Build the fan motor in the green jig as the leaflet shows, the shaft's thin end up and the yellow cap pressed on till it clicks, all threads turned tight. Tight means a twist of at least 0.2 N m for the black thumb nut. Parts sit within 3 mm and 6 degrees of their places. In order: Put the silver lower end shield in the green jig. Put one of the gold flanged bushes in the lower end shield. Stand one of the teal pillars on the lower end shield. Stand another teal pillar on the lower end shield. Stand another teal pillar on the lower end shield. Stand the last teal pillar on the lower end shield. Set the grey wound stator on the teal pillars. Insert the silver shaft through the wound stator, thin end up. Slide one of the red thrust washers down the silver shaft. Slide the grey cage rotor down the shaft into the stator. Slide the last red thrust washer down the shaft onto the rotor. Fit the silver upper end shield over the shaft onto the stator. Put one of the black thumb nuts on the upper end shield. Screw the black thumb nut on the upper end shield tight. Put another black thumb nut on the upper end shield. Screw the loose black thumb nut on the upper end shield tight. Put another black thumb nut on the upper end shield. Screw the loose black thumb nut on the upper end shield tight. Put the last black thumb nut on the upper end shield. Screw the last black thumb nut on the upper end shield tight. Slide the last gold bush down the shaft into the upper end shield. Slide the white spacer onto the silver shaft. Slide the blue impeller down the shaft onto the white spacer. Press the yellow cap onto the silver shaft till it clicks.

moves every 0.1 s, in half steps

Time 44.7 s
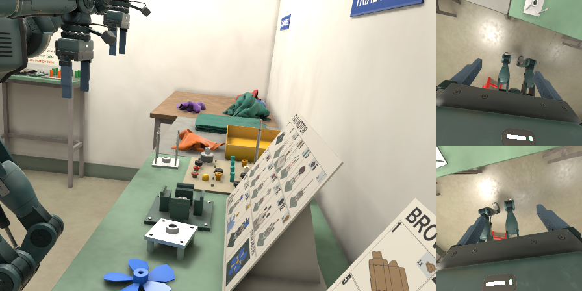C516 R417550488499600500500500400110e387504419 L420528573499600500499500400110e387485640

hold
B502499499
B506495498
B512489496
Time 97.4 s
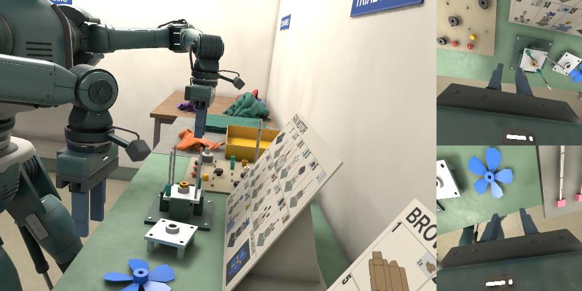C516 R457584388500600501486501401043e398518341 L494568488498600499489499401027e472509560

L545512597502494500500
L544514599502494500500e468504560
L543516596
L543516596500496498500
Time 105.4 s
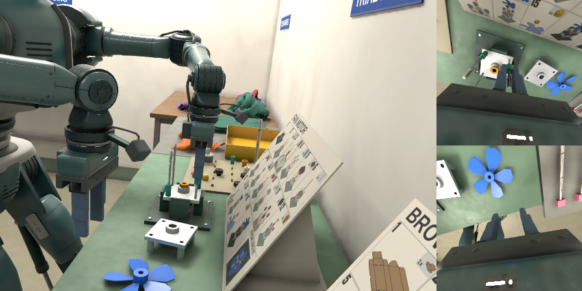C516 R457584388500600501486501401043e398518341 L496585457499600499501499400012e478517529

L500540500
L500530502
L498516500
hold
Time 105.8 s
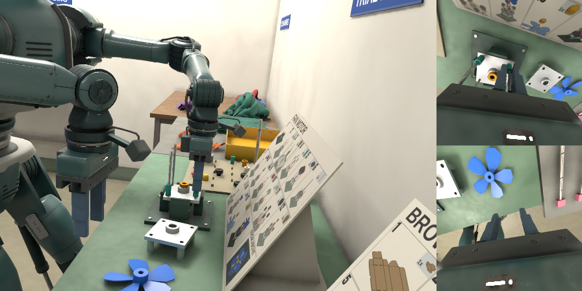C516 R457584388500600501486501401043e398518341 L496591457499600499501499400012e478520529

hold
L500500500
hold
L500500500500500500510
L500500500500500500509
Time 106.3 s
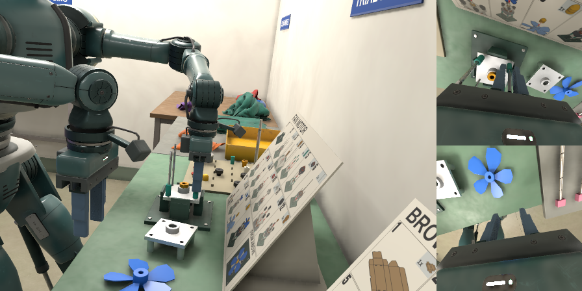C516 R457584388500600501486501401043e398518341 L496591457499600499501499400016e478520529

hold
hold
L500496500
L500478500
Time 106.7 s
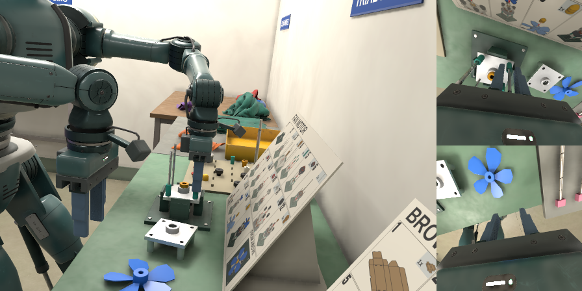C516 R457584388500600501486501401043e398518341 L496591457499600499501499400021e478520529

L500454500
L500430500
L500418500
L502420498
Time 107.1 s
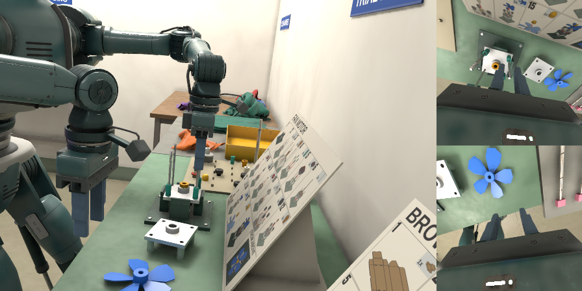C516 R457584388500600501486501401043e398518341 L496578457499600499501499400021e478514530

L502434502
L505454519e497470518
L510470540500498500506
L519482570500496500500
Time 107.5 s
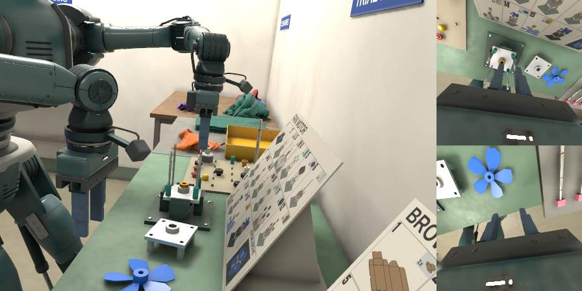C516 R457584388500600501486501401043e398518341 L497567461499600499501499400023e478507534

L525490593500496500500
L527496606500496500500
L527502608500496500500
L527508608502494500500
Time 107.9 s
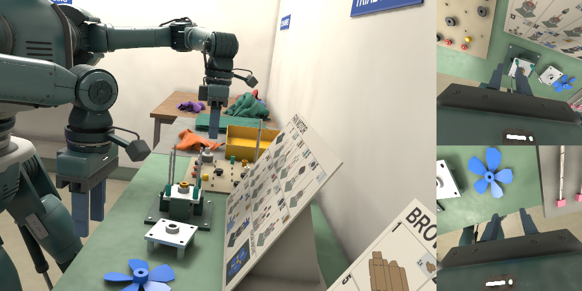C516 R457584388500600501486501401043e398518341 L503566485499600499505499400027e475508552

L527512608
L527514608502496500500
L526514610500496500500e467502567
L527516608500494500500e466502561
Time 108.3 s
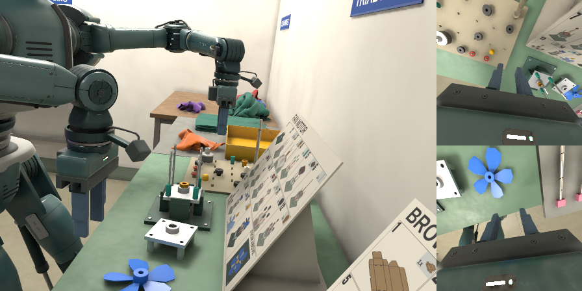C516 R457584388500600501486501401043e398518341 L509569508499600499508499400027e468509569

L527518606
L527522606502496500500
L527524606502494500500
L525526606
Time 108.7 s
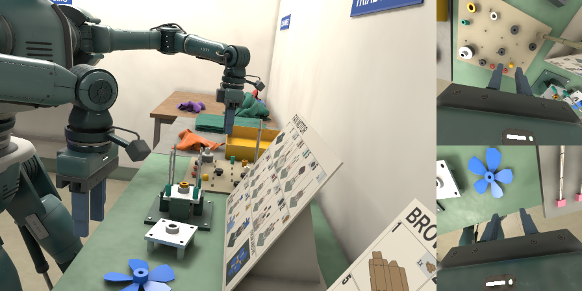C516 R457584388500600501486501401043e398518341 L514573527499600499511500401027e460512580

L525530606500496500500
L525534604500496500500
L526538602502494500500
L524544597
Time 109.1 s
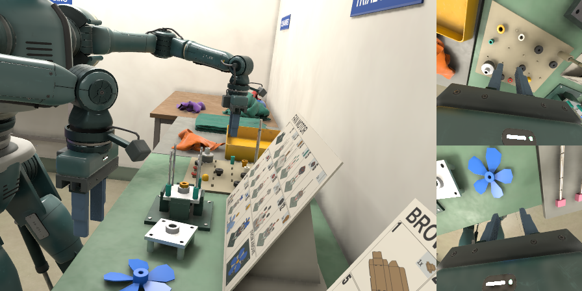C516 R457584388500600501486501401043e398518341 L520581552499600499515500401027e455516586

L522552589500496500500
L517558570500496498500
L513558545502496498500
L507548521e507508493
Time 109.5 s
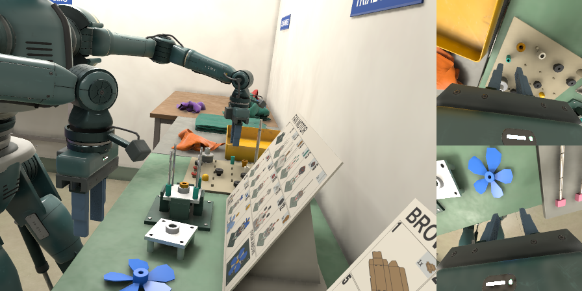C516 R457584388500600501486501401043e398518341 L523592565499600500518500402027e454521587

L503534507e505506495
L500516500e502506498
Le500502500
hold
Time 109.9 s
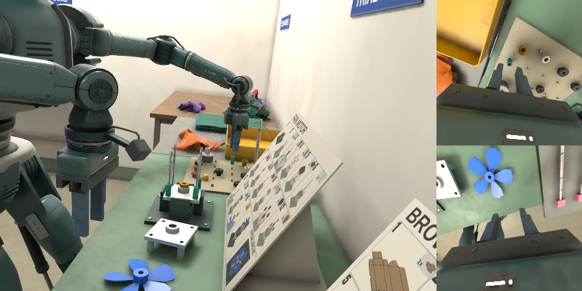C516 R457584388500600501486501401043e398518341 L524597566499600500518500402027e454521587

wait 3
L500500500
hold
hold
L500520500498500500500
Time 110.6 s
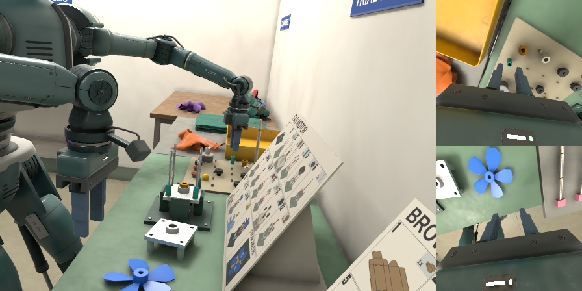C516 R457584388500600501486501401043e398518341 L524597566500600500518500402027e454521587

L500538498
L500542498
L500532498
L500518500
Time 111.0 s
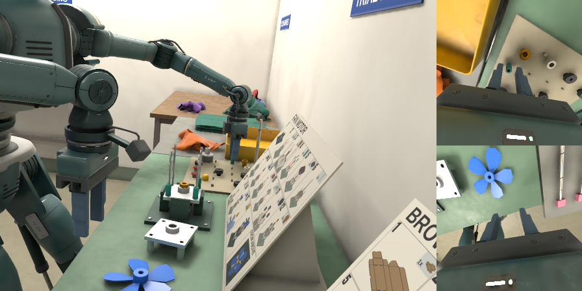C516 R457584388500600501486501401043e398518341 L523605565499600499518499402027e455524585

hold
hold
L500498500498500500473
hold
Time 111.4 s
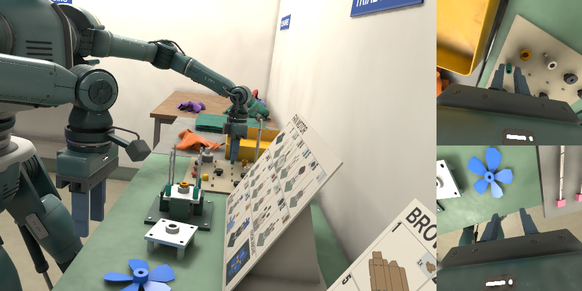C516 R457584388500600501486501401043e398518341 L524605565500600498518498402016e455525585

hold
hold
hold
hold
L500480500
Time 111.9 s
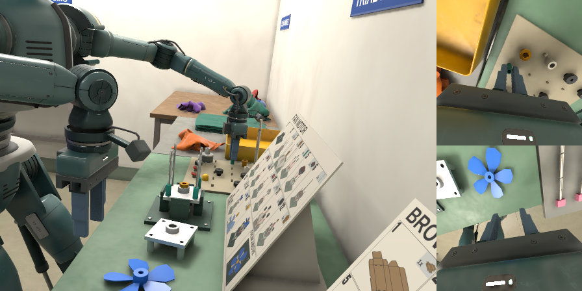C516 R457584388500600501486501401043e398518341 L523605565500600498518498402012e455525585

L498458498
L493436483
L484428465
L475428445502500500500
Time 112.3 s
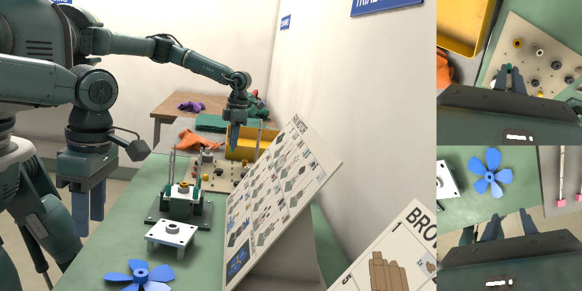C516 R457584388500600501486501401043e398518341 L521591560500600499518499402012e453520588

L467434430
L462440421
L461446417e505478495
L460452412e512478488
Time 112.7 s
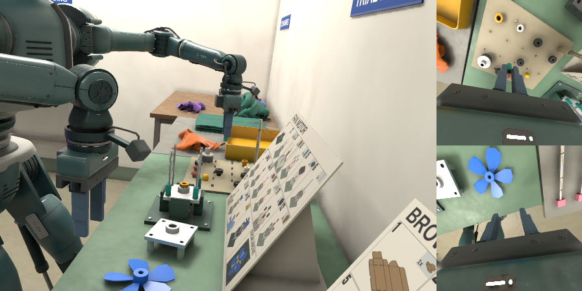C516 R457584388500600501486501401043e398518341 L514580546500600500518500402012e452515588

L459456408e517480483
L459460408e520480479
L459460408
L459464408
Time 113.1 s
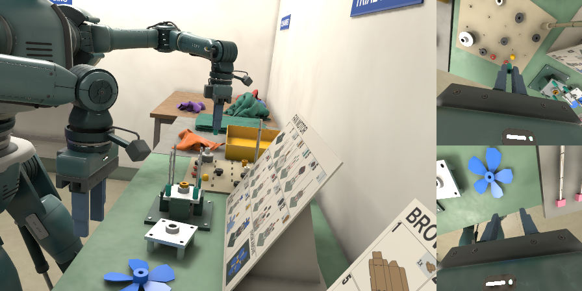C516 R457584388500600501486501401043e398518341 L504570524500600500518500402012e457511584

L459466408
L459466406
L457468406
L457472406e536478441
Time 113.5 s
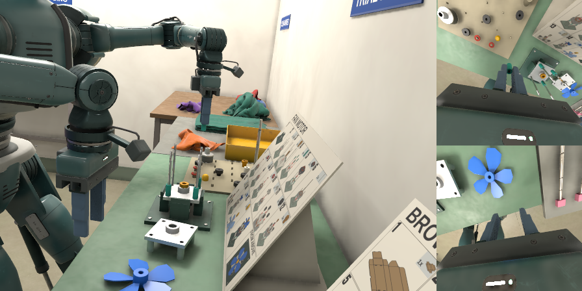C516 R457584388500600501486501401043e398518341 L496563507500600500518500402012e464508575

L455474403e535474435
L457476404e532472430
L457478406e531480426
L460484414e526486427
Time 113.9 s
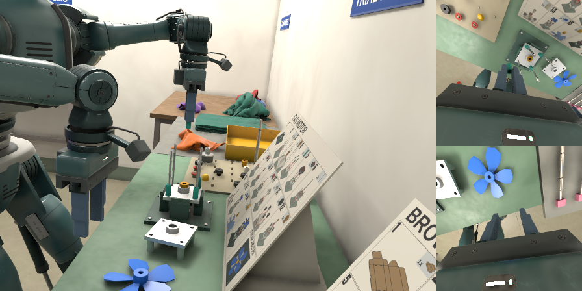C516 R457584388500600501486501401043e398518341 L486558484500600500518500402012e471502560

L466490425e521490435
L475498443e514496450
L484508463e508498465
L493518483e505506483
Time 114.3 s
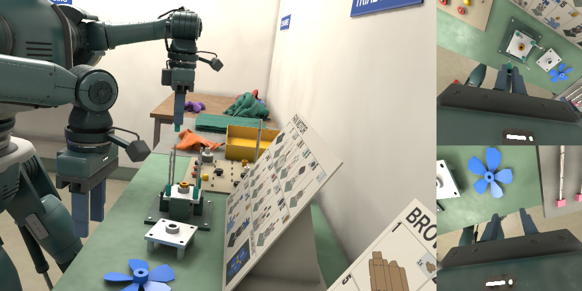C516 R457584388500600501486501401043e398518341 L481558473499600500518500402012e474501549

L499520496
L500514500
hold
hold
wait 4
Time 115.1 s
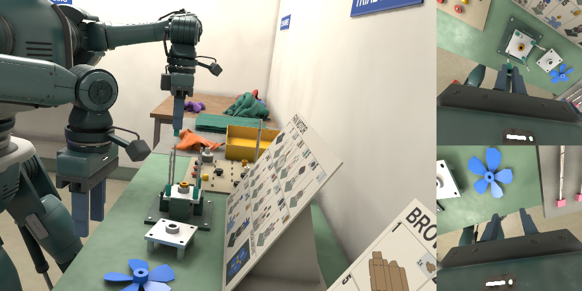C516 R457584388500600501486501401043e398518341 L481560473499600500518500402012e475502548

L500516502500500502500
L499532504
L499536504
L500530502
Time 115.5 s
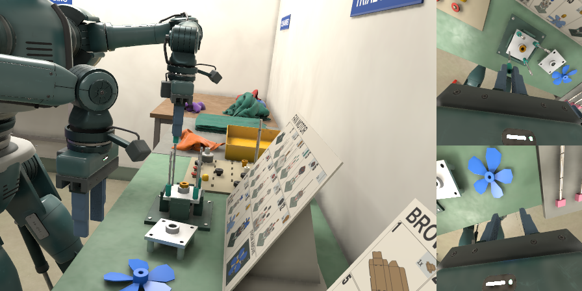C516 R457584388500600501486501401043e398518341 L481566474498600500518500402012e475505549

L500536500
L500544500
L500548500
L500548500
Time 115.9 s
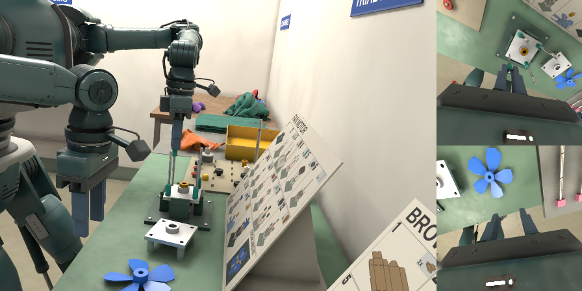C516 R457584388500600501486501401043e398518341 L481574474498600500518500402012e476509548

L500550500
L500550500
L500548500
L498546500
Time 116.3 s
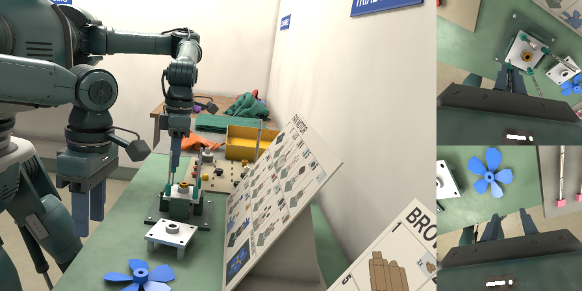C516 R457584388500600501486501401043e398518341 L480585474498600500518500402012e476515548

L498538500
L500530500
L500516500
hold
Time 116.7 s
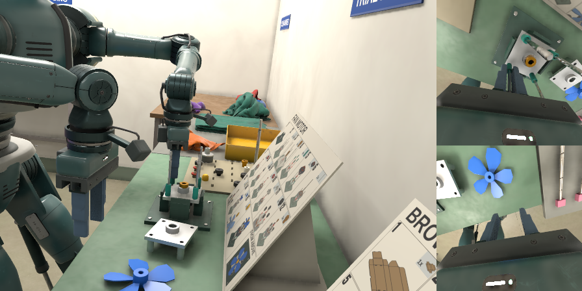C516 R457584388500600501486501401043e398518341 L480591474498600500518500402012e477518547

hold
hold
L502500500500500500510
hold
hold
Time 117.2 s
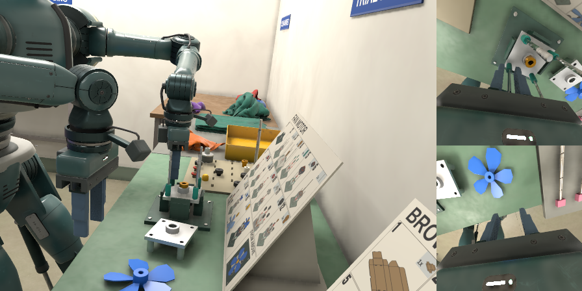C516 R457584388500600501486501401043e398518341 L480591474499600500518500402022e477518547

hold
L500488500e500486502
L500466500
L500440500
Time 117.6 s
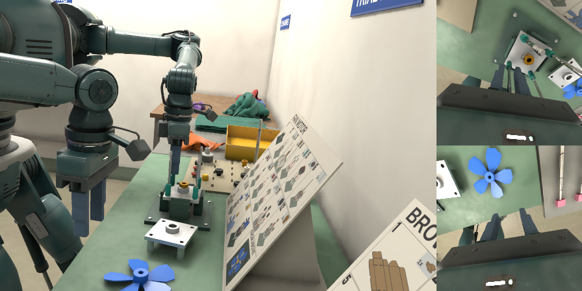C516 R457584388500600501486501401043e398517341 L480587474499600500518500402022e477516547

L500422500
L500414500
L502416500500502500500
L513422510500506500540
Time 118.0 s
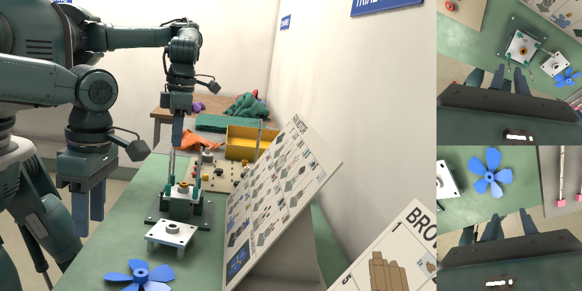C516 R457584388500600501486501401043e398518341 L481569474499600499517500401022e476508549

L530426529500510498540
L549434547501514496540
L563442561501516494540
L572452569503518494540
